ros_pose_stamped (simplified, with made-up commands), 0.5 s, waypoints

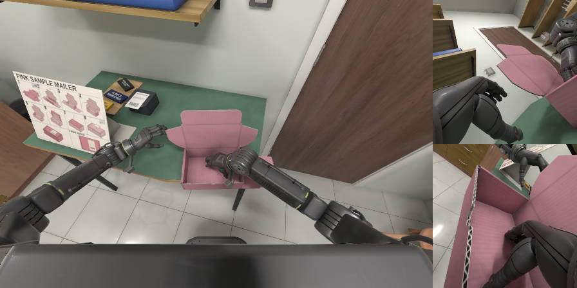R 419 0 792, 2 1 -100, 56 83 2, 81, tips 13 -11 103, 17 87 105, 3 90 104, -10 90 102, -23 88 86. L 516 213 885, 43 -69 -57, -30 49 -82, 61, tips 13 -2 105, 18 -76 106, 3 -76 105, -11 -76 102, -23 -74 92. Base. Head 0 56. Camera 120 1 1438, 56 0 -83, 0 -100 0
right_pose: {position: {x: 0.4191, y: -0.0004, z: 0.7923}, orientation: {x: 0.293, y: 0.956, z: 0.010, w: 0.009}}
right_gripper: {position: 0.0806}
right_thumb: {thumb_x: 0.0125, thumb_y: -0.0111, thumb_z: 0.1030}
right_index: {index_x: 0.0173, index_y: 0.0869, index_z: 0.1049}
right_middle: {middle_x: 0.0027, middle_y: 0.0895, middle_z: 0.1042}
right_ring: {ring_x: -0.0102, ring_y: 0.0900, ring_z: 0.1020}
right_little: {little_x: -0.0234, little_y: 0.0880, little_z: 0.0856}
left_pose: {position: {x: 0.5164, y: 0.2131, z: 0.8845}, orientation: {x: -0.244, y: 0.853, z: -0.443, w: 0.128}}
left_gripper: {position: 0.0607}
left_thumb: {thumb_x: 0.0126, thumb_y: -0.0023, thumb_z: 0.1046}
left_index: {index_x: 0.0175, index_y: -0.0755, index_z: 0.1056}
left_middle: {middle_x: 0.0029, middle_y: -0.0758, middle_z: 0.1051}
left_ring: {ring_x: -0.0107, ring_y: -0.0761, ring_z: 0.1023}
left_little: {little_x: -0.0226, little_y: -0.0745, little_z: 0.0918}
base: {forward: 0.0000, left: 0.0000, turn_left: 0.000}
head: {pan: 0.001, tilt: 0.980}

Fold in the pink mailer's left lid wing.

right_pose: {position: {x: 0.4187, y: -0.0024, z: 0.7817}, orientation: {x: 0.293, y: 0.956, z: 0.000, w: 0.003}}
right_thumb: {thumb_x: 0.0131, thumb_y: -0.0097, thumb_z: 0.1039}
right_index: {index_x: 0.0183, index_y: 0.0904, index_z: 0.1039}
right_middle: {middle_x: 0.0037, middle_y: 0.0901, middle_z: 0.1058}
right_ring: {ring_x: -0.0102, ring_y: 0.0902, ring_z: 0.1019}
right_little: {little_x: -0.0233, little_y: 0.0877, little_z: 0.0859}
left_pose: {position: {x: 0.4773, y: 0.1881, z: 0.8842}, orientation: {x: -0.301, y: 0.836, z: -0.432, w: 0.156}}
left_gripper: {position: 0.0603}
left_thumb: {thumb_x: 0.0127, thumb_y: -0.0024, thumb_z: 0.1046}
left_index: {index_x: 0.0175, index_y: -0.0750, index_z: 0.1055}
left_middle: {middle_x: 0.0029, middle_y: -0.0760, middle_z: 0.1051}
left_ring: {ring_x: -0.0106, ring_y: -0.0763, ring_z: 0.1023}
left_little: {little_x: -0.0233, little_y: -0.0773, little_z: 0.0910}
